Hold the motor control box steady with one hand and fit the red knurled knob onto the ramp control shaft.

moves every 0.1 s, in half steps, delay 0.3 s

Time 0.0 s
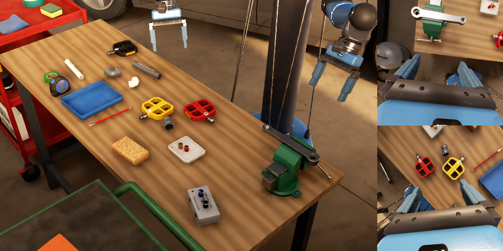C538 R481689593508593464401503485094e520660676 L598689526466590472439501579094e624662618

hold
B501502499
B504508495
B508517489
B512525484
B516533480
B519540475
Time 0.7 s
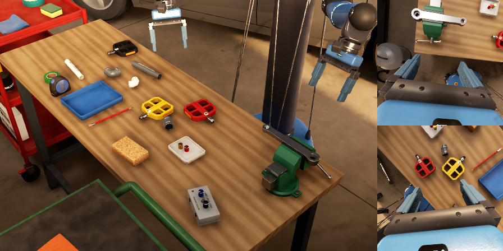C538 R481689593508593463401503486094e521660675 L598688524466590472440502580094e624662616

B522546471
R501500497 B525550468
B528554465
B529557462
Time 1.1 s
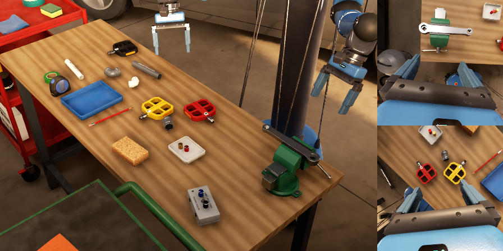C538 R484689585505593463400503493094e528660666 L596689509464590475446502584094e628662601

B530559461
B531560461
B531561461
B530559462
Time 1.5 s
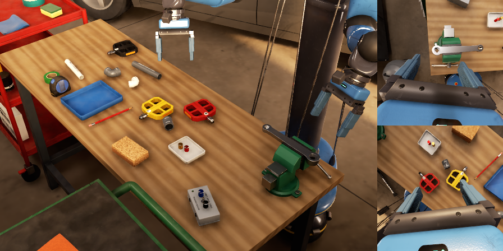C538 R487689573501593463400503504094e539660649 L589689485461590479455502589094e631662574

B529557463
B527553466
B524548469
B521543472
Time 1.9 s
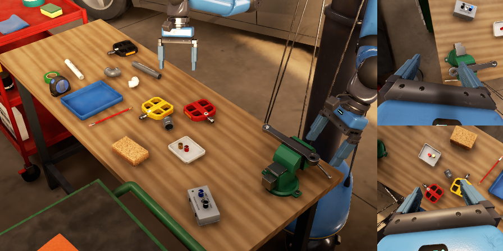C538 R489689559497593463401503516094e550660629 L580689460459590484466501594094e632662544

B518537476
B514530481
B510522486
B507514491
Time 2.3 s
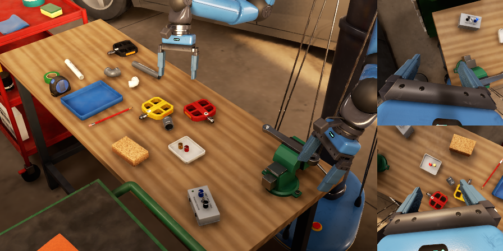C538 R489689549493593464403503525094e556660612 L570689442458590488475501597094e630662519

B503506496
hold
hold
hold
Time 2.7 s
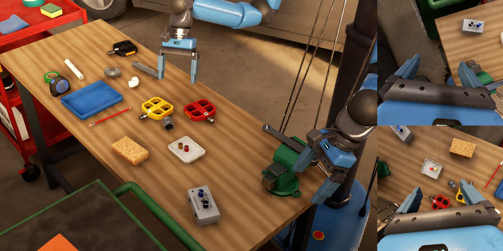C538 R488689545492593464404503529094e559660604 L566689434457590490479501598094e628662507

hold
hold
hold
hold
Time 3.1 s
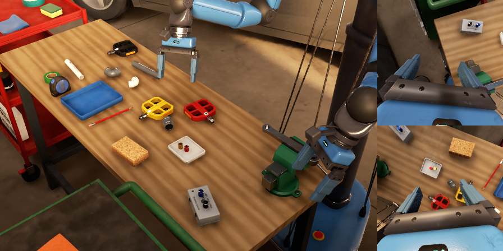C538 R488689546492593464404503529094e559660604 L566689436458590489479502598094e628662507

hold
hold
R501498502498498501500 L490498514500504500500
R498498501497496499500 L476500529499508498492
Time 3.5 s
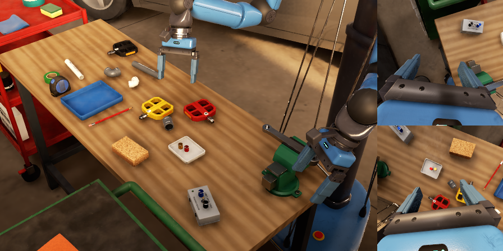C538 R488689545492593464404503529094e559660604 L566689435458590490479501598094e628662507

R496498501496492499500 L458500550499512498500
R496496501494488500500 L443500568501518497485
R495496504491486499500 L435500582501520497500
R493494504489482498497 L434498584501520497493
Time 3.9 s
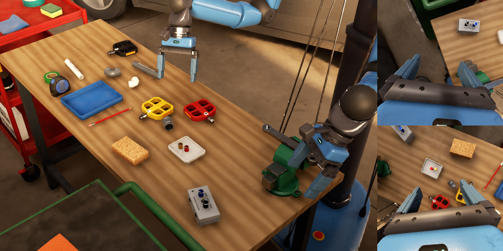C538 R488689546493592462404504527094e559660604 L562689439458590491483502599093e627662508

R493492504489480498500 L433498587501522497500
R492492503487482500495 L430500585502524499493
R494494502487482500500 L432500585502524499500
R494492502487482500500 L432498585502522499494
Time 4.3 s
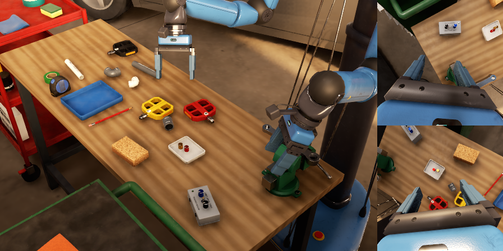C538 R487688546499589455401506514094e557660605 L547689457459591498498502600072e625662511

R493492504485482501500 L430498585503522501500
R493492504485482501500 L430500585501522502493
R493492504485482501500 L432500585501522502500
R495492504485482501497 L432498585503522501493
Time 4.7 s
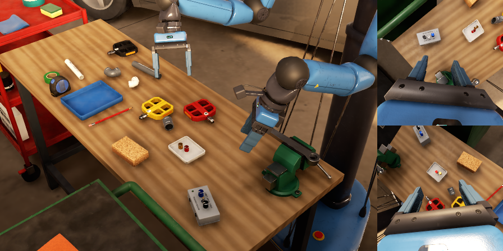C538 R485686547506585447400507500089e554659606 L532689476461592505515501599059e620662513

R493492504485484501500 L429496584503522501500
R492492503484484501496 L429498584503522503494
R495494504486486503500 L432500585503522503500
R495494504488488502500 L434498584501522504495
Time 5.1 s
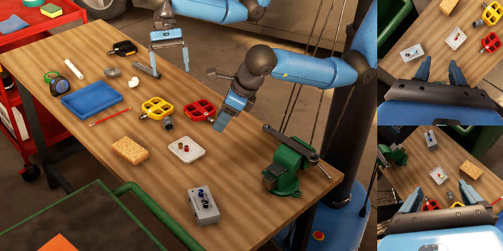C538 R484685548514578439401506485089e550658607 L516689495462591513532500595045e612660514

R495494504490490501500 L441498575501520504500
R496496501492492503500 L449498562501516504500
R500498500494494502500 L464498542501512502500
R502498499 L479498526501508502500
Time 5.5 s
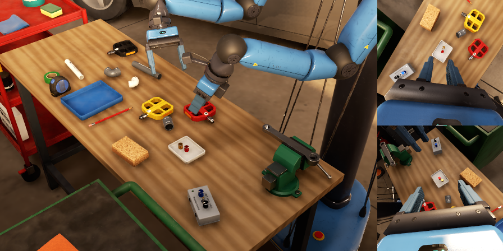C538 R482683548519572433403502475085e547657608 L501689513463591520547500588034e601656516

L491498511
L499498503501500502497
hold
hold
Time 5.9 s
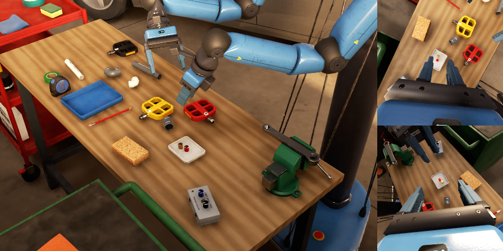C538 R482683549521570431404500471085e546657608 L494689522463590523554500584034e594653518

hold
hold
hold
hold
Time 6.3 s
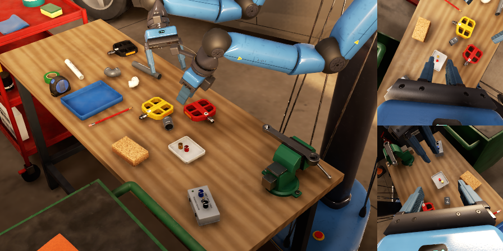C538 R482683548521570431404500471085e546657608 L494689522463590523554501584031e594653519

R500502500 L500502500
R500510500498500501500e500512500 L500512500e498510501
R500522500e500526500 L501524502e498526501
R501536502e500538500 L501534502e500538500
R500544500e500540500 L500544500e500540500
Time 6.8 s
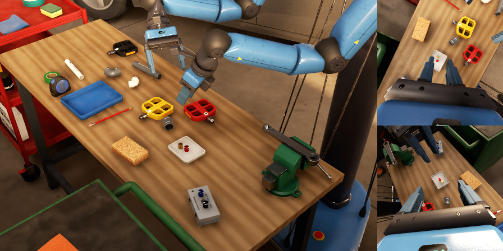C538 R482684548521570431404500471085e546657608 L494689522463590523554501584031e594653519

R500550500e500540500 L500550500e502540499
R500546500e500540500 L502546499e500540500
R500540500e498540501 L502540499e499540498
R500538500e497540499 L500538500e497540499
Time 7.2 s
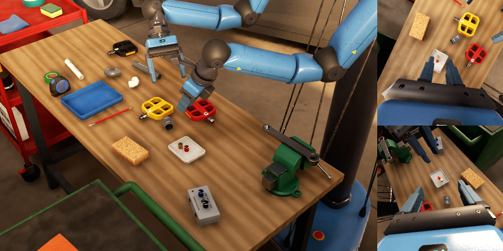C538 R482692549521569431404500471085e546664608 L494698522463590523554500584031e594660519

R500540500e498540501 L500540500e497540499
R500540500e500540500 L500540500e500540500
R500536500e500540500 L500538500e500540500
R500538500e500540500 L500538500e500540500
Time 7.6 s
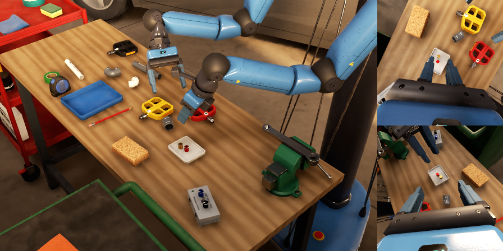C538 R482702549521569431404500471085e547673608 L494708522463590523554500584031e594669519

R500540500e500540500 L500538500e498540501
R503540501e500540500 L500540500e500540500
R501538502e500540500 L500538500e500540500
R500538500e497540499 L503538501e500540500
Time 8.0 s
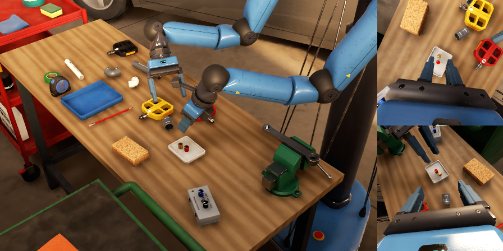C538 R482711548521569431404500471085e547682608 L494717522463590523554500584031e594678519

R500536500e497540499 L503536501e500540500
R502530499e497540499 L500530500e497538499
R500518500e497530499 L500518500e496528499
hold
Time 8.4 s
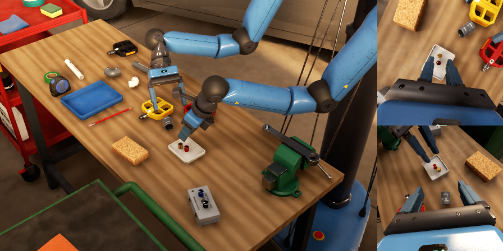C538 R482720549521569431404500471085e547691608 L494725522463590523554500584031e594687519

hold
hold
hold
hold
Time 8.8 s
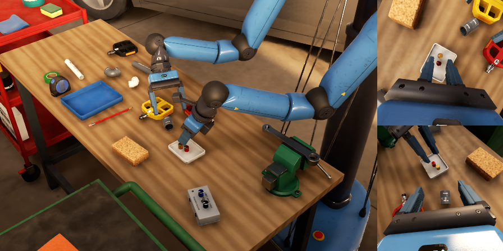C538 R482723549521569431404500471085e546697608 L494729522463590523554500584031e594693519

L502514499502502499500
L501528497
L501534497
L502534499
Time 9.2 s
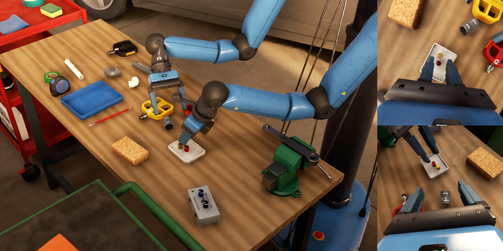C538 R482723549521569431404500471085e546697608 L494729522463590524554500584031e594693519

L502530499
L500522500
L500512500
L500504500
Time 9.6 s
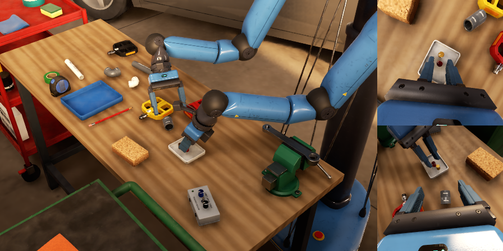C538 R482723549521569431404500471085e546697608 L494737521463590525555499584031e595693518

hold
L501500502499502498469
hold
L500498500500500500500
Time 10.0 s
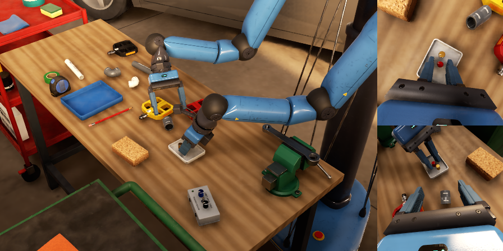C538 R482723549521569431404500471085e546697608 L494739521463590524555500584031e595693518

hold
hold
L500500500
hold
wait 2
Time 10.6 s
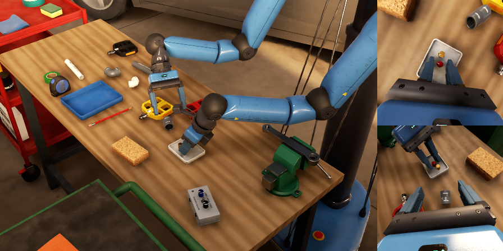C538 R482723549521569431404500471085e546697608 L494739521464590525555499583031e595693518

hold
hold
hold
R506500485 L500484500
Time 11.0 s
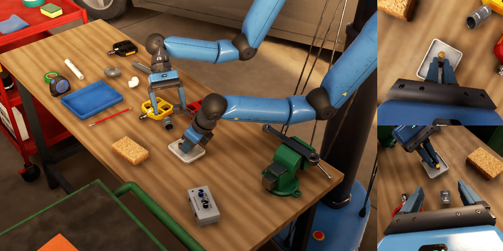C538 R482723549521569431404500471085e546697608 L494739521464590525555499583014e594693518

R510500469 L500466500500502500500
R514500449 L501440497498510501500
R518500435 L505422490497520499500
R521500427 L509426465499526496500
R521500427 L513442440499528496500
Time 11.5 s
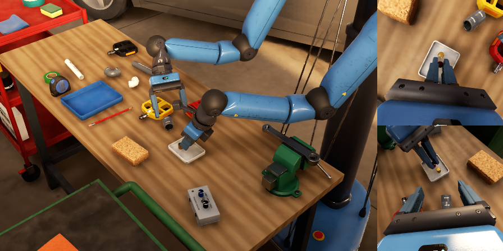C538 R484723544521569431404500471085e547697607 L494734522464590525556500583014e594693518

R521500425 L516466418499528498500
R520500428 L520488404499528498500
R520500428500500500500 L520496400499526498500
R521498427 L520498400499526498500
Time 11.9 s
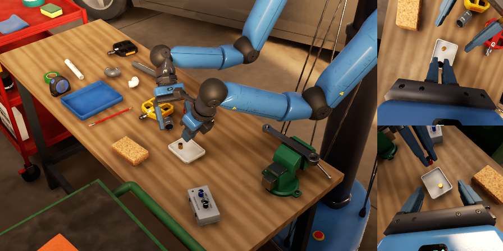C538 R488723528521569431404500471085e548696602 L497719512470591530571500570014e589689514

R521500427 L519500402500526500500
R520500428 L519500407501526502500
R520500428 L518498422502522499500
R521498427500500500500 L513498434500516500500
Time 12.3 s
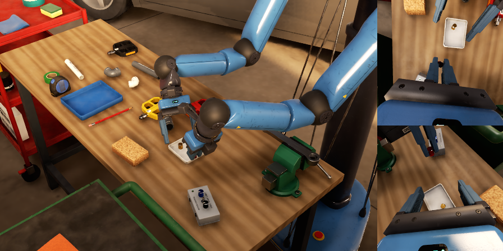C538 R493724512521569431404500471085e547695596 L501718490478591535584499554014e586685503

R522498429 L513500439500516500500
R520500430 L513502440500516500500
R519500432 L510506450501514502500
R518498435 L508514461501512502500
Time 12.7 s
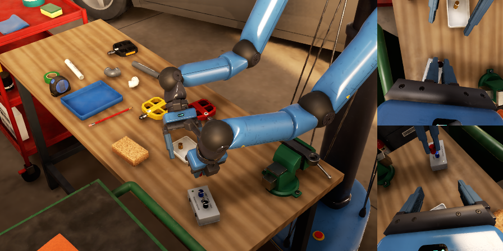C538 R498724495521569431404500471085e546692588 L505719473484590539592499540014e583678492

R514500449 L506520475500508500500
R510500467 L504522486500504500500
R505500484 L501516496
R504500492 L500510500
